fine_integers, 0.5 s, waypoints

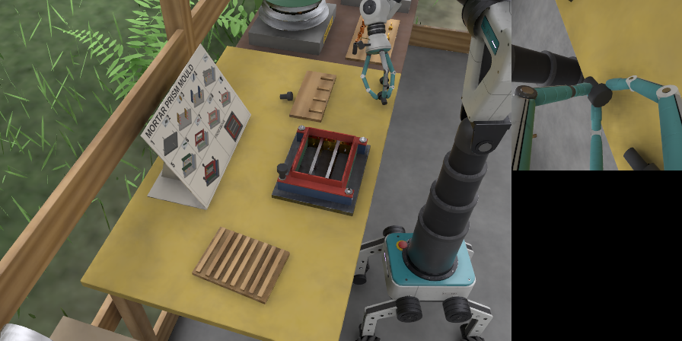R 195 -325 39, -11 69 -72, 10 -71 -69, 23, tips 0 -12 197, 18 10 199, -18 10 199. Base. Camera 536 1020 1166, 5 -67 -74, -100 -3 -4
19539,-32477,3904,-23691,-1710,773,2262,0,-1235,19720,1833,974,19895,-1762,951,19914,0,0,0

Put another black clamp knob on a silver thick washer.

27557,-33097,7205,-28213,-4803,-1416,797,0,65,19321,-767,-325,18895,756,-347,18950,3,5,0
